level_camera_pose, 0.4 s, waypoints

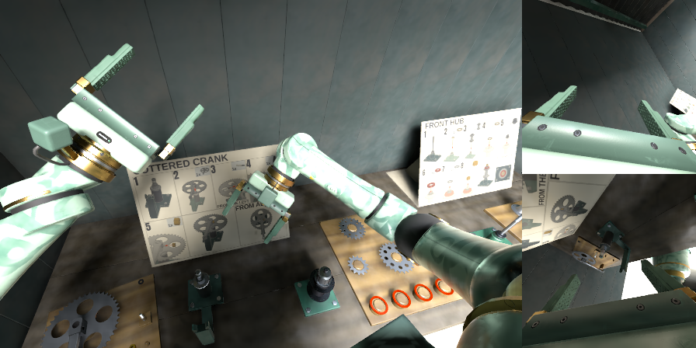R -32 481 342, -54 74 -40, 83 40 -39, 110. L -142 139 340, 57 -42 71, 75 62 -24, 110. Base. Head -25 43. Camera 703, 0 68 74, 100 0 0
R492620336446574460583540461110 L464535335557458571575562476110 B500500500 E500500

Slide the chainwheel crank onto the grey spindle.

L445573329539507592589471465110
